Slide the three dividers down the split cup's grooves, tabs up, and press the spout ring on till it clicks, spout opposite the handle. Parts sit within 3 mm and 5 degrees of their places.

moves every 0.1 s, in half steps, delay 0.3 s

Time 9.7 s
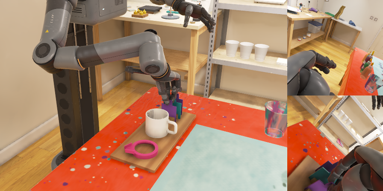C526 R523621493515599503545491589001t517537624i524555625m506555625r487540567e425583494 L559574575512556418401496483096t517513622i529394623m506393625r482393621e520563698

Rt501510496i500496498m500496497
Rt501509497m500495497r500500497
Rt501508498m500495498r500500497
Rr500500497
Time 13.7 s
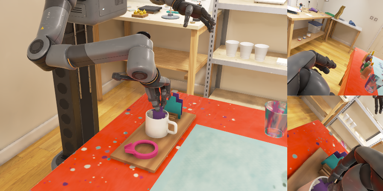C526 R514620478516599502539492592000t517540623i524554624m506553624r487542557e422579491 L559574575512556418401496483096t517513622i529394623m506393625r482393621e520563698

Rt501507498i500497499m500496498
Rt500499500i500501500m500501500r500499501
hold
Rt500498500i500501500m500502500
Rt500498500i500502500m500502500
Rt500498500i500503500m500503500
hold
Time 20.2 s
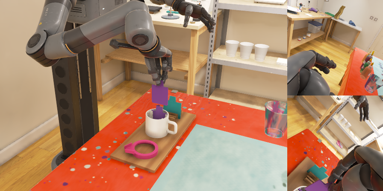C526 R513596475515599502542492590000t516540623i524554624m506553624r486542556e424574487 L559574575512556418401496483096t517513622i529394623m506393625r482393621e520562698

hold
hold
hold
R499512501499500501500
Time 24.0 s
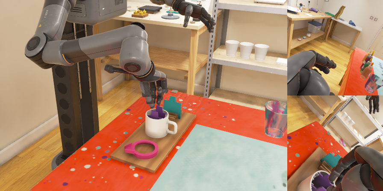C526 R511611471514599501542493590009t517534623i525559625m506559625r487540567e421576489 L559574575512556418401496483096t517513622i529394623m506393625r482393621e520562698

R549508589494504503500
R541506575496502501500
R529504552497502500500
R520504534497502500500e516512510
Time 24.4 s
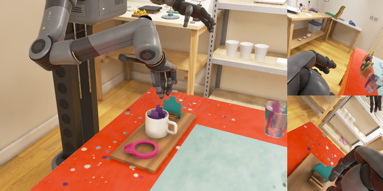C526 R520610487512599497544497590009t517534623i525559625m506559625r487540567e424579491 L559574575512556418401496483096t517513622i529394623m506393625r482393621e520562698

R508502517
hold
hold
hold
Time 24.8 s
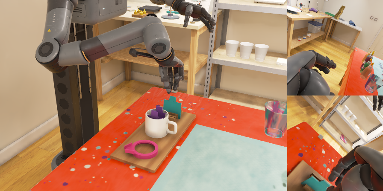C526 R525611497511599494545500589009t517534623i525559625m506559625r487540567e428581493 L559574575512556418401496483096t517513622i529394623m506393625r482393621e520562698

hold
R504510507504500499500
R507522513506500497500
R507532513506500497500
R506536511506498497500
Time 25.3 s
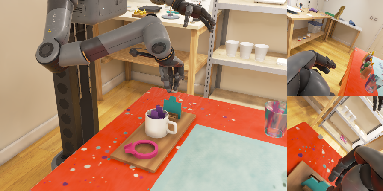C526 R526611497511599495545500589009t517534623i525559625m506559625r487540567e428582493 L559574575512556418401496483096t517513622i529394623m506393625r482393621e520562698

R503530506
R501522501
R500512500
hold
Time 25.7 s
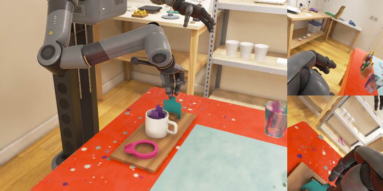C526 R527618500513599499545495589009t517534623i525559625m506559625r487540567e428584496 L559574575512556418401496483096t517513622i529394623m506393625r482393621e520562698

R500500500
Rt500502500i500497500m500497500
Rt500504500i500495500m500495500
Rm500495500
Rt500504500i499495500m500495500
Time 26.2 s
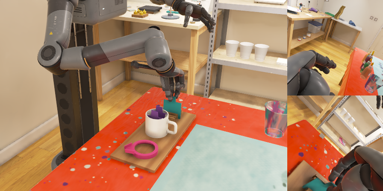C526 R527620500513599499545495589009t517534623i525559625m506559625r487540567e428585496 L559574575512556418401496483096t517513622i529394623m506393625r482393621e520562698

Rt500501500i500497500m500498500
Rt500503499i500498499m500498499
Rt501508497i500497498m500497497r500500497
Rt501511496i500496498m500496497
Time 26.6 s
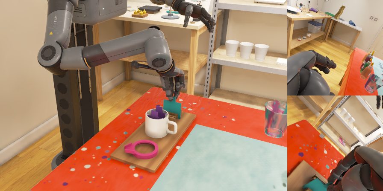C526 R527620500513599499545495589001t517537624i524554625m506554625r487540567e428585496 L559574575512556418401496483096t517513622i529394623m506393625r482393621e520562698

Rt501509497r500500497
R500498500t501511497i499494498m500494498r500500497
R500486500t502517493i499490496m500491496r500500497
R500470500t502518493r500500497
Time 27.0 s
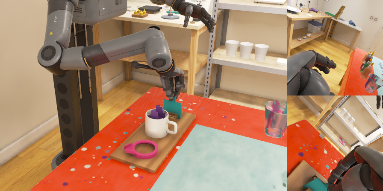C526 R527620500513599499545495589000t517539623i524554624m506554624r487540564e428585496 L559574575512556418401496483096t517513622i529394623m506393625r482393621e520562698

R499438501t502519492i499490496m500490495r500500497
R499412501
R500408500r500501498
R500420497
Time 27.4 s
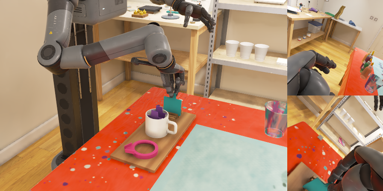C526 R527616500513599499545495589000t517539623i524553624m506553624r487540560e428584496 L559574575512556418401496483096t517513622i529394623m506393625r482393621e520562698

R489440480
R476460459i499489496r500501499
R462484433503498500500
R452504415504498499500
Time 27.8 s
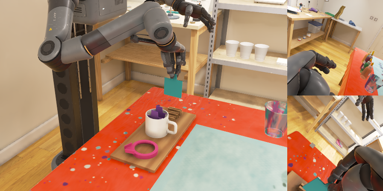C526 R527597499514599499545495589000t517539623i524554625m506553624r487541558e431580491 L559574575512556418401496483096t517513622i529394623m506393625r482393621e520562698

R454512416503498500500
R461512429501498501500
R472508449
R482506467500500500500
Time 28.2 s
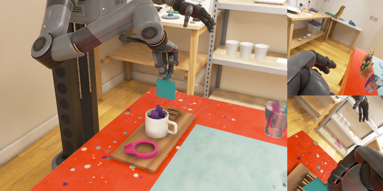C526 R518595484514599501544493590000t517539623i524554625m506553624r487542557e426576489 L559574575512556418401496483096t517513622i529394623m506393625r482393621e520562698

R492502486
hold
R500500500
hold
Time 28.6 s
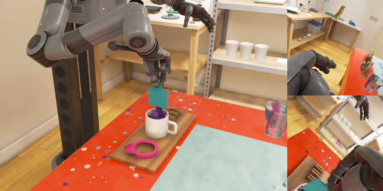C526 R513596474514599502543492590000t517539623i524554625m506553624r487542557e423574487 L559574575512556418401496483096t517513622i529394623m506393625r482393621e520562698

R500502500500498500500
R499512501503496500500
R497522500504494499500
R497528500503494500500
R499530499
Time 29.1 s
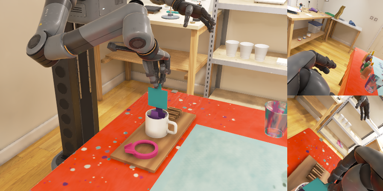C526 R513597474514599502542492590000t517539623i524554625m506553624r487542557e423574487 L559574575512556418401496483096t517513622i529394623m506393625r482393621e520562698

R500524500500498500500
R500520500
R500526500
R500538500
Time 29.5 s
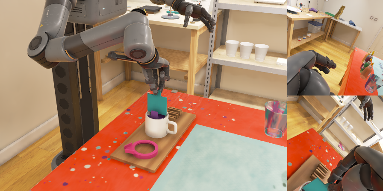C526 R512603474514599505539490591000t517539623i524554625m506553624r487542557e424576488 L559574575512556418401496483096t517513622i529394623m506393625r482393621e520562698

R500546500
R500548500
R500538500
R500524500
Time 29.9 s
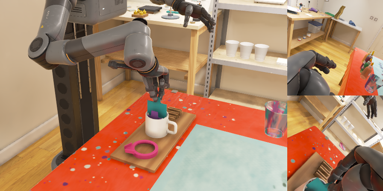C526 R512610474514599505539490592000t517539623i524554625m506553624r487542557e424577490 L559574575512556418401496483096t517513622i529394623m506393625r482393621e520562698

hold
hold
R500500500t503518493i499488495m500492496r500501499
hold
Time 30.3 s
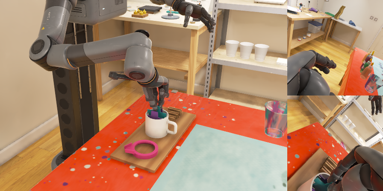C526 R512617474514599505539490592000t517539623i524554625m506553624r487542557e424579491 L559574575512556418401496483096t517513622i529394623m506393625r482393621e520562698

Rt502514495i499491496m500494497
Rt501505499i500497499m500498499r500499500
Rt500499500i500501500m500501500r500499501
Ri500502500m500501500
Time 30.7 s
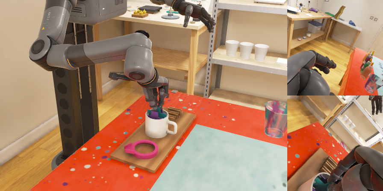C526 R512617474514599505539490592000t517539623i524553625m506553624r486543556e424579491 L559574575512556418401496483096t517513622i529394623m506393625r482393621e520562698

Rt500499500i500502500m500502500
Rt500499500
R499498499
R499488499
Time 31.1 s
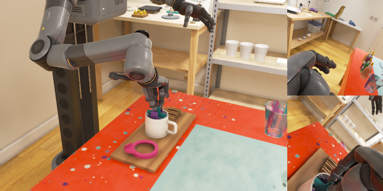C526 R512617474514599505539490592001t517537623i524556625m506555625r487542557e424579491 L559574575512556418401496483096t517513622i529394623m506393625r482393621e520562698

R499476499t500497500i500502500m500501500
R496458487501500501500t500491500i501509500m500509500r500499503
R490446470501502504500t500486500i501514500m500514500r500499505
R482462442497504508500t500483500i501516500m500518500r500499505
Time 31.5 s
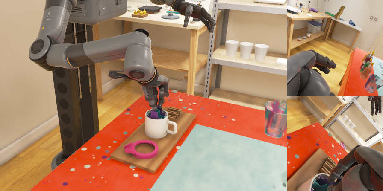C526 R512615474514599505539490592003t517536623i524556625m506556625r487542557e424579491 L559574575512556418401496483096t517513622i529394623m506393625r482393621e520562698

R475486418497504511500t500482500i502517500m500518500r500499506
R471500405499504513500t500481500i502517500m500518500e521452465
R471508408497504514500t500481500i502518500m500517500r500500503e524452468
R478530432497502511500t500485501i502517500m500517500e526474483
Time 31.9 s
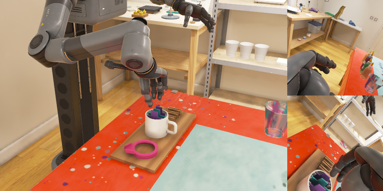C526 R509607465510599504541493591035t517521623i526572625m506573625r487541562e425574487 L559574575512556418401496483096t517513622i529394623m506393625r482393621e520562698

R486552460t500485500i502516500m500517500r500500501
R494550483497500503500t500489498
R500534494t500494498i501506499
R500516500
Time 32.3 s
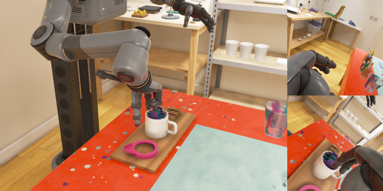C526 R503612448502600503543497590081t517498624i528596625m506595625r487540566e430566481 L559574575512556418401496483096t517513622i529394623m506393625r482393621e520563698

Rt500499500m500501500
hold
hold
R501512501
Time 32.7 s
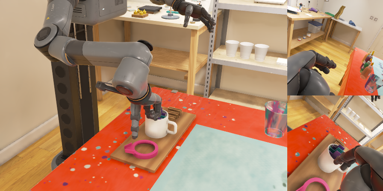C526 R503618446501600502543498590096t517490622i529604624m506604625r487540567e433567482 L559574575512556418401496483096t517513622i529394623m506393625r482393621e520563698

R503526503
R503548503
R503564503
R501562501
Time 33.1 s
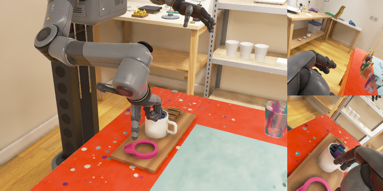C526 R503620446501600502543498590096t517490623i529604624m506604625r487540567e432568482 L559574575512556418401496483096t517513622i529394623m506393625r482393621e520563698

R500550500
R500532500500502500500
R499522501
R500518500
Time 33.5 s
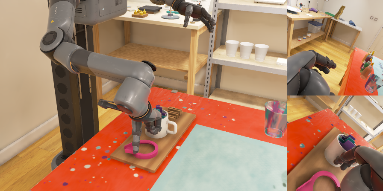C526 R503632447501600502543498590096t517490623i529604624m506604625r487540567e436571484 L559574575512556418401496483096t517513622i529394623m506393625r482393621e520563698

R500516500
hold
R500502500
hold
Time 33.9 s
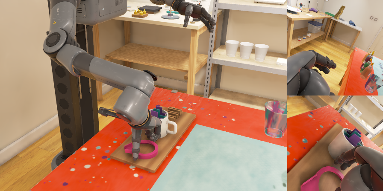C526 R503637447501600502544498590096t517490623i529604624m506604625r487540567e438572485 L559574575512556418401496483096t517513622i529394623m506393625r482393621e520563698

hold
Rt500503501i500495501m500498500
Rt500508501i499490501m500493500
Rt500512501i499487500m500489500
Rt500511500i499490500m500489500
Rt500501500i500502500m500501500
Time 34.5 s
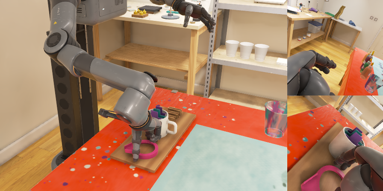C526 R503638447501600502544498590094t517491623i529601625m506603625r487540567e438572485 L559574575512556418401496483096t517513622i529394623m506393625r482393621e520563698

Rt501509502i500499501m500499500r500500498
Rt501519502i500493501m500494500r500500497
Rt501522501i499489501m500490499r500500497
Ri499488501r500500497
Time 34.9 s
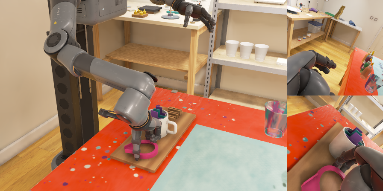C526 R503638447501600502544498590080t517499624i528594625m506596625r487540567e438572485 L559574575512556418401496483096t517513622i529394623m506393625r482393621e520563698

Rt501520500i499487501m500489500r500500497
Rt501521500m500489500r500500497
Rr500500497
hold
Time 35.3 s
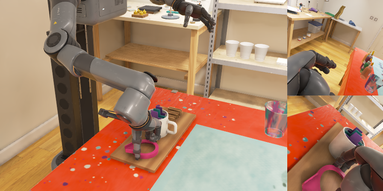C526 R503638447501600502544498590076t517502625i528594625m506595625r487540563e438572485 L559574575512556418401496483096t517513622i529394623m506393625r482393621e520563698

R500498500r500501497
R500488500500504500500
R500470500500508500500
R499440501500516500500r500501499
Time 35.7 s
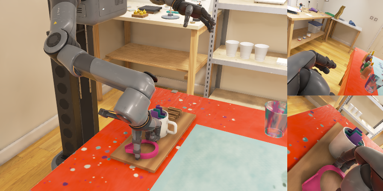C526 R503638447501600502544498590076t516502625i528593625m506595625r487540559e438572485 L559574575512556418401496483096t517513622i529394623m506393625r482393621e520563698

R499414501500526500500
R499412501501528499500
R500424503501524499500
R503442508500522497500
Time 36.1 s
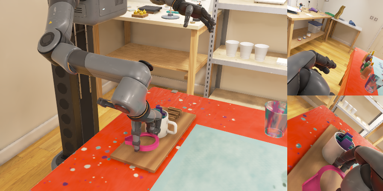C526 R503629447501600502552498585076t516502625i528593625m506595625r487542557e433572485 L559574575511556418401496483096t517513622i529394623m506393625r482393621e520563698

R507460521500522497500
R510480535499520496500
R513496544497522494500
R517502554497524494500e455520525
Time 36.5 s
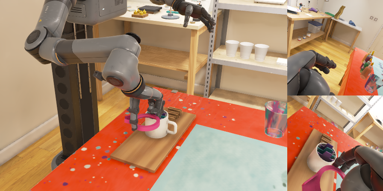C526 R504614448502600501567498574076t516502625i528593625m506595625r487542557e424570484 L559574575511556418401496483096t517513622i529394623m506393625r482393621e520563698

R518504561497526492500
R518506567497528492500
R518508567497528492500
R515508555497524492500
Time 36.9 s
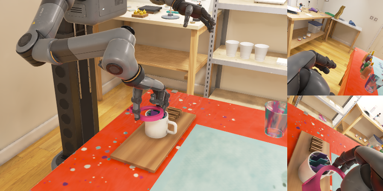C526 R507612459506600498579496561076t516502625i528593625m506595625r487542557e415574489 L559574575511556418401496483096t517513622i529394623m506393625r482393621e520563698

R514508542497518494500
R508506528499512496500
R506504517500508497500
R503502508t503521500r500501500
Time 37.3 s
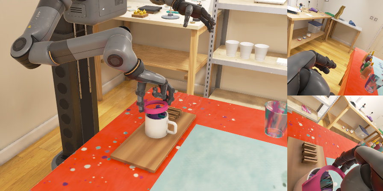C526 R511614471511599494589493544076t516502625i528593625m506595625r487542557e406580497 L559574575512556418401496483096t517513622i529394623m506393625r482393621e520563698

R500500503
hold
hold
R499510499500498500500
